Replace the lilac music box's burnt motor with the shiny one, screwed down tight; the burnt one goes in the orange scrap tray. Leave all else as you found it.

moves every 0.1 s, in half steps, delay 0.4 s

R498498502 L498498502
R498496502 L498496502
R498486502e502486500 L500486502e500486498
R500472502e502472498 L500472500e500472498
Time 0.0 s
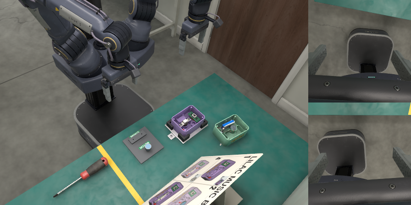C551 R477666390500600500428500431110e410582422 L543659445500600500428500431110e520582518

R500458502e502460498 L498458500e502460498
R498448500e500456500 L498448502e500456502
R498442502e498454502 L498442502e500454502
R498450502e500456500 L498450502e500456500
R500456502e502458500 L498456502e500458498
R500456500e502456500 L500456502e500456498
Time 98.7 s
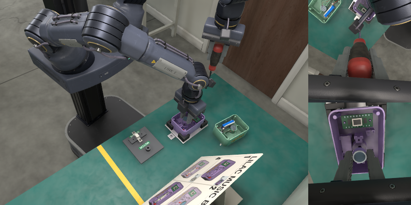C551 R536693378500600500563500422023e473587370 L554632397500600500406500535029e525557468

R498504500
hold
hold
R496500499
R496498499
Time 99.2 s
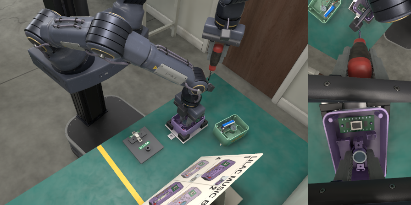C551 R537698378500600500563500422023e475591369 L554632396500600500406500535029e525557468

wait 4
R498500500
hold
hold
R498500500
hold
hold
hold
R498500500
R498502500500500500513
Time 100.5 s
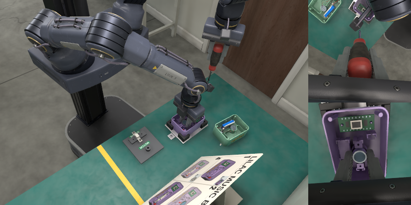C551 R536698378500600500563500422023e474591369 L554632396500600500406500535029e525557468

hold
R498502500
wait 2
R498498502
R498494502
R498472502
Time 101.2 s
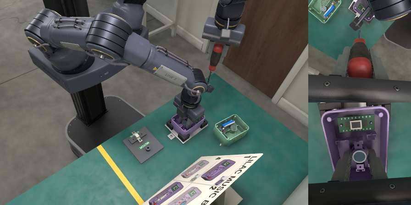C551 R536698378500600500563500422028e475592369 L554632396500600500406500535029e525557468

R496446501500502500496
R492422499500512500500
R479414497500526500500
R455416492500548500500
R427428483500570500500
R409450479500584500500
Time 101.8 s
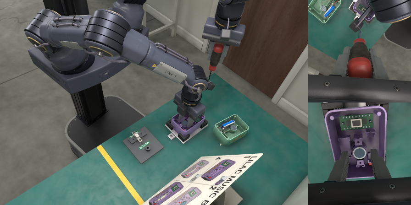C551 R536693378500600500563500422036e473588369 L554632396500600500406500535029e525557468

R402474478500586502500
R400494478500586502500
R398504477500588500500
R399520479500588500500
R405534480502584500500
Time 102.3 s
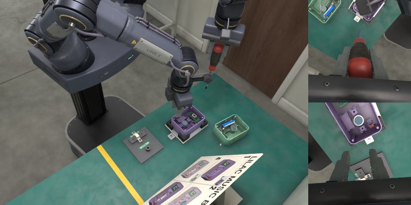C551 R523675375501600500520499402032e459570371 L554632396500600500406500535029e525557468

R419558482502576502500e495502493
R436574486500562502500e521518487
R465568492500540500500
R484554498500522500500
R494530501
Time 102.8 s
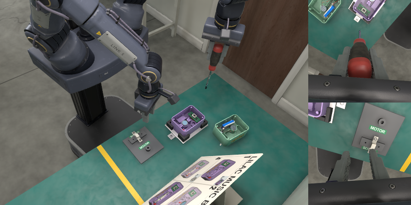C551 R498678369501600500447500415032e446560374 L554632396500600500406500535029e525557468

hold
hold
hold
R501512496498502500500
R505528489
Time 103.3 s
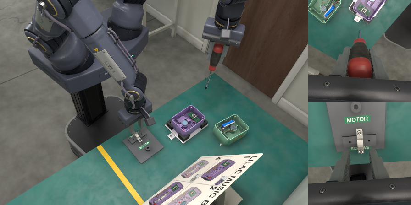C551 R489693367500600501422500437032e452565372 L554632396500600500406500535029e525557468

R505536491
R501534496
R500530500
R498526500500500498468
R498516500
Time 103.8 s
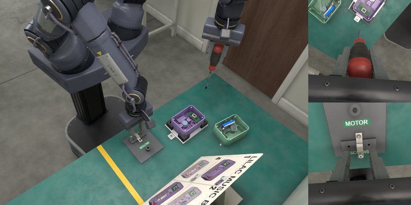C551 R490697366500600500422500438032e455567371 L554632396500600500406500535029e525557468

hold
hold
hold
hold
hold
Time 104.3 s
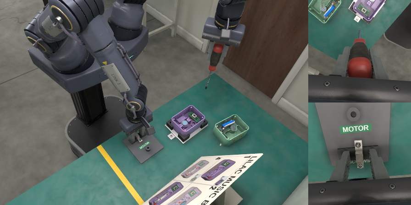C551 R490703365500600500422500438032e459572370 L554632396500600500406500535029e525557468

hold
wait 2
R498476502
R500450502500498500500
R509424505500486500500
R521412507500472502500
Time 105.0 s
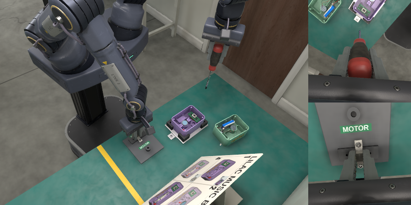C551 R490703365500600500422500438011e459572370 L554632396500600500406500535029e525557468

R548408514500448502500
R573416521500428500500
R592434527500414500500
R599454530500410500500
R601472530500410502500
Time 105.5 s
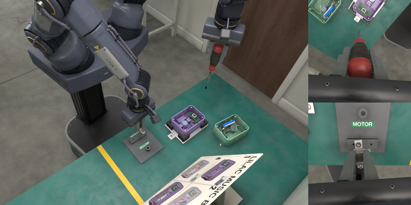C551 R493687366500600500431500428011e451564372 L553632396500600500406500535029e525557468

R601484530500410500500
R599504530500410500500
R594524528500410498500
R573556523500424498500
R550580516500442498500e557580489
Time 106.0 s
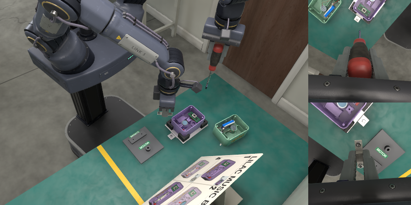C551 R517674373499600500500500400011e454566372 L554632396500600500406500535029e525557468

R523578507500468498500
R506562501
R498530500
R496510502500500500500
hold
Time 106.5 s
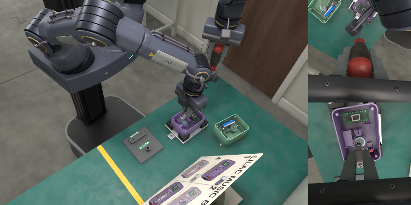C551 R537686378499600500561501420011e470583370 L554632396500600500406500535029e525557468

hold
R494506501
R492514501
R494516501
R498510500
R498508500
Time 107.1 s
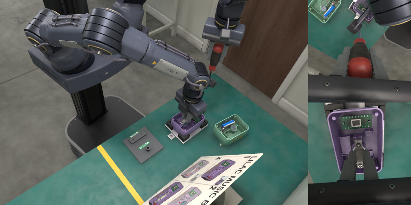C551 R537692378500600500563500422011e473588369 L554632396500600500406500535029e525557468

R498508500
R498506500
R498504500
hold
hold
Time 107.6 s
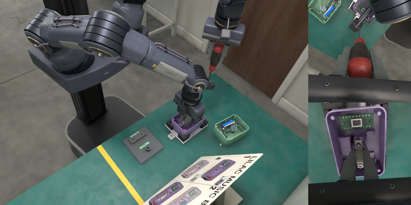C551 R536695378500600500563500422011e474590369 L554632396500600500406500535029e525557468

hold
R500500500
hold
hold
hold
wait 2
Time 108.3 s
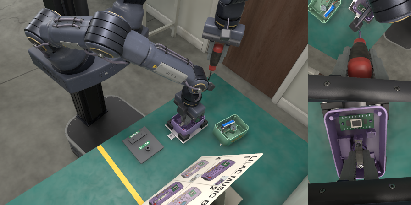C551 R536696378499600500562500422011e474590369 L554632396500600500406500535029e525557468

R498502502
hold
hold
hold
R498500502
R498498502
hold
hold
R498500500
R498502500
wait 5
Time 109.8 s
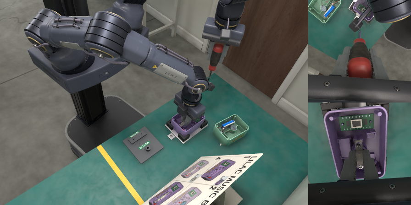C551 R536696378500600500563500422011e474591369 L554632396500600500406500535029e525557468

hold
hold
R496500501
R496502501500500500519
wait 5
R500492502
R500470502
R496442501500500500520
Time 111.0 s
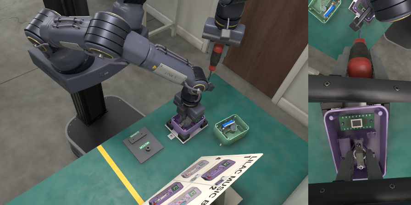C551 R536696378500600500563500422019e474591369 L554632396500600500406500535029e525557468

R486416502
R470408506
R434448516
R395502527500500500500 L496500499
R377546532 L484508488
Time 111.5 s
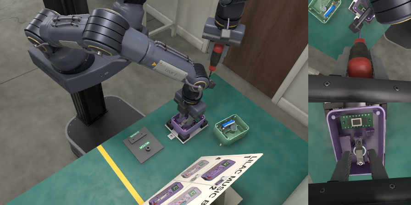C551 R536691378500600500563500422030e472588369 L554632396500600500406500535029e525557468

R379562533e471482494 L470518472
R389566530e488492498 L452524452
R395560527e496494502 L438524437
R414540523e501492508 L426528429
R438524518e503494508 L426538429
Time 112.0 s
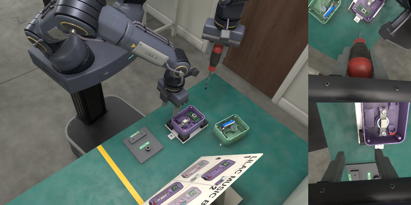C551 R517684383500600500563500422050e460573369 L553633396500600500406500534029e525557467

R467510510e503498506 L442554443
R487504506e502502502 L461566461
Re500504498 L482562482
L491544495
L496522502
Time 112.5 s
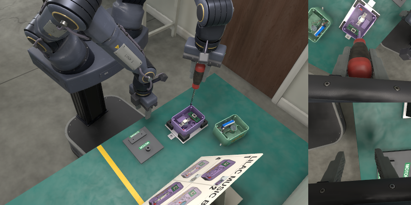C551 R495696389500600500562500422050e459571370 L539639382500600500406500535029e521561454

L498506502
hold
hold
L500504502500498502500
L502510504500496502500
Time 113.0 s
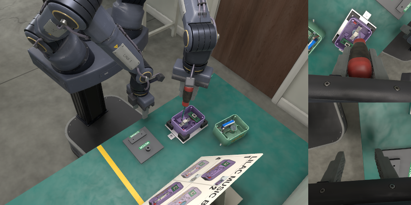C551 R493697389500600500563500422050e459571370 L532654374500600500406500535029e520567447

L502518504500494500500
L500520502498494500500
L498520502498500500500
L498516502500516500500
L498508502500556498500
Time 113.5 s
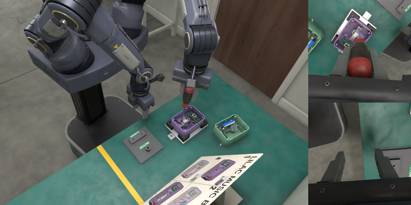C551 R493697389500600500563500422050e459571370 L532655374499600500406499533029e521567446

L498506502500596500500
L498506502498620500500
L498506502498624500500
L496506502498624500500
L499506504498624500500
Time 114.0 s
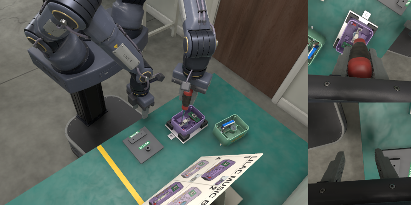C551 R493697389500600500563500422050e459571370 L532659374500600500411500545029e522569446

L499506504498624500500
L499504504498624500500
L499504504500622500500
L499504504500628500500
L499504504500626500500
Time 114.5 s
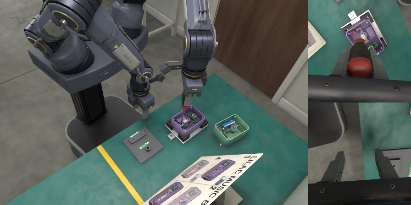C551 R493697389500600500563500422050e459571370 L532659375500600500496500600029e529573448

L501504504498618502500
L501504504500576502500
L498504502500530502500
hold
hold
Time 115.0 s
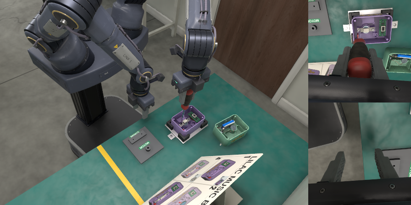C551 R493697389500600500563500422050e459571370 L532659375500600500592500540029e536577450

L498494502500494500500
L498486502500478500500
L498484500500438500500
L496490501500400500500
L498494500500378500500
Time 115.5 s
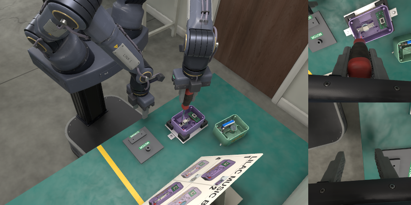C551 R493697389500600500563500422050e459571370 L532659375500600500598500519029e538579451

L498498500500374500500
L500498500500372500500
L498498500500372500500
L500498500500372500500
L498498500502374500500
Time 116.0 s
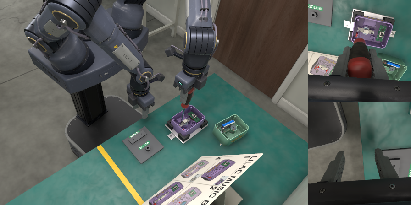C551 R493697389500600500563500422050e458571370 L532657375500600500562500579029e534575450

L500498500502374500500
L500498500500374500500
L500498502500374500500
L500498502500372500500
L500498502500376500500
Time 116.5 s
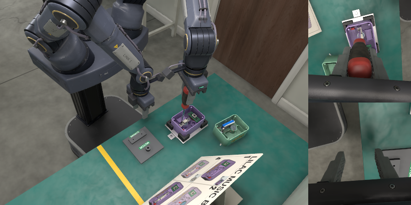C551 R493697389500600500563500422050e458571370 L532657375500600500455500589029e527570448

L500498502500374500500
L501498504500374500500
L501498504500374500500
L501498504500372500500
L499498504500374500500
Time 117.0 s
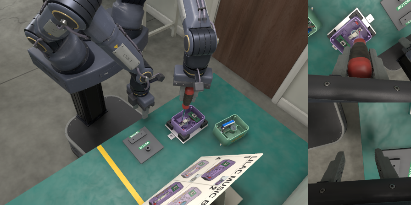C551 R493697389500600500563500422050e459571370 L533657374500600500400500499029e519567445

L498498502500374502500
L498498502500374502500
L501498504500372500500
L499500504502374500500
L497500504502374500500
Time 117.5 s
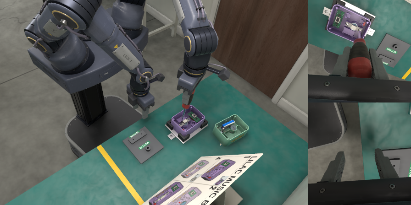C551 R493697389500600500563500422050e459571370 L533657375500600500457500410029e511565443

L496498502500374500500
L498498502500372500500
L498498502500370500500
L498498502500376500500
L496500502502382500500
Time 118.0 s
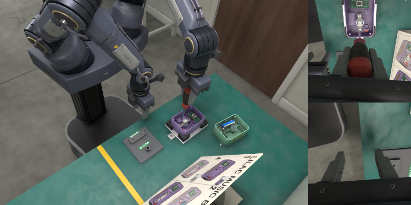C551 R493697389500600500563500422050e459571370 L533657375499600500562501422029e502564439

L498508502502430500500
L500514502500484498500
L500512502498552498500
L498506502498600500500
L500504502500622502500
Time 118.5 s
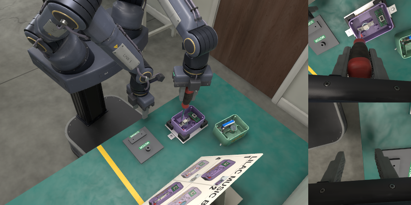C551 R493697389500600500563500422050e459571370 L532658375499600500599501517029e492566435

L502504502500630502500
L500504502498632502500
L501504504498630500500
L500504502498632500500
L500504502500630500500
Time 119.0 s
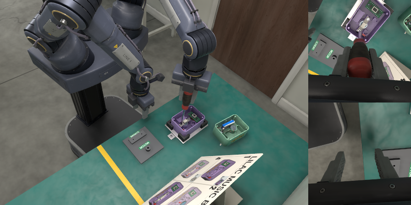C551 R493697389500600500563500422050e459571370 L532659375500600500594500466029e496566435

L500504500500628500500
L500504500500630500500
L500504502500628502500
L500504502498630502500
L498504502498630500500
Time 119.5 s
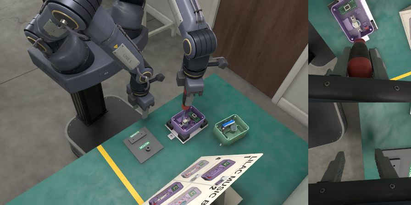C551 R493697389500600500563500422050e459571370 L533659375500600500497500400029e506565440

L498504500500630500500
L498504500500632500500
L498504502498630500500
L499504504498630500500
L498504502498630500500
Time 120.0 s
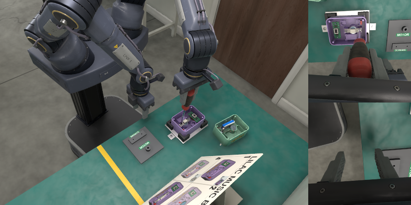C551 R493697389500600500563500422050e459571370 L533659375500600500409500459029e515566443

L498504502500628500500
L498504502498630500500
L498504502498630500500
L498504502498632500500
L498504502498632500500
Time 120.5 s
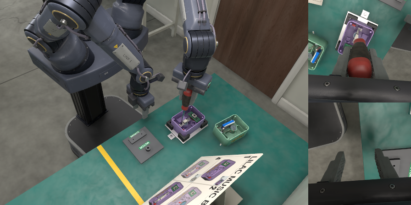C551 R493697389500600500563500422050e459571370 L532659375500600500423500564029e523569446

L499504504498628500500
L499504504498632500500
L501504504498630500500
L500504502500630502500
L500504502500620502500
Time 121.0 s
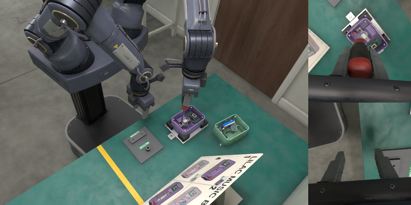C551 R493697389500600500563500422050e459571370 L532659375500600500525500597029e531573448

L498504502500578500500
L499504504498534500500
hold
hold
L498494500500494502500
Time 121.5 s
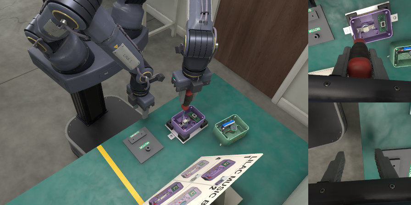C551 R493697389500600500563500422050e459571370 L532659375500600500595500532029e537579450

L498486500500478502500
L498484500500440500500
L498488502500400500500
L498494500500378500500
L500498500500372500500
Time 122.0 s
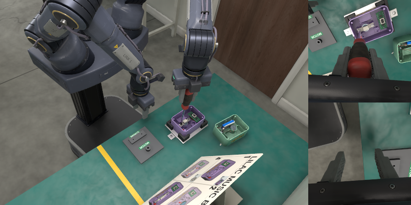C551 R493697389500600500563500422050e459571370 L532659375500600500598500520029e538579451

L498498500500372500500
L500498500502372500500
L500498500502372500500e479488491
L500498500502374500500
L498498502500374500500
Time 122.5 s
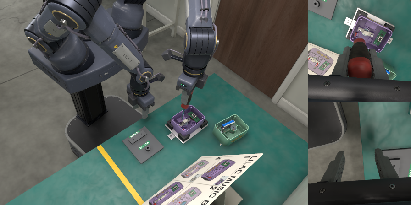C551 R493697389500600500563500422050e458571370 L532657375499600500552501585029e533574450

L500498500500372500500
L500498502500374500500
L500498502500370500500
L500498502500374500500
L500498502502372500500
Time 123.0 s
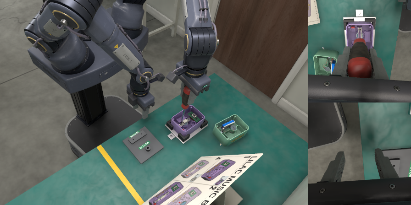C551 R493697389500600500563500422050e459571370 L532657375499600500438500578029e526570448

L500498502502374500500
L500500502500374500500
L501498504500374500500
L499498504500372500500
L499498504500372500500
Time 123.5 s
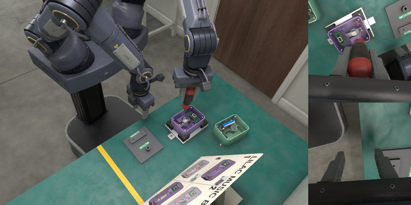C551 R493697389500600500563500422050e459571370 L533657375500600500403500476029e519567445

L499498504500376500500
L499498504500374500500
L498498502500372500500
L498500502500374500500
L498498502500372500500
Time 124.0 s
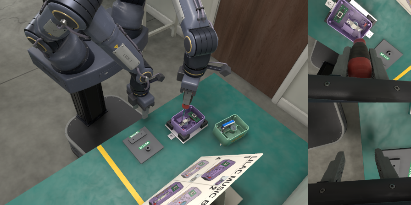C551 R493697389500600500563500422050e459571370 L533657375500600500468500405029e510565442

L499498504500370500500
L496498502500374500500
L496500502500374500500
L498500502502380500500
L498508502502428500500
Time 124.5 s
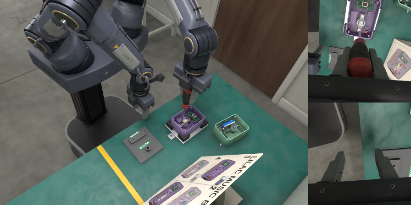C551 R493697389500600500563500422050e459571370 L533657375499600500579500439029e501564438

L500514502500486500500
L500512502498554500500
L501506504498600500500
L500504502498622500500
L500504502500626500500
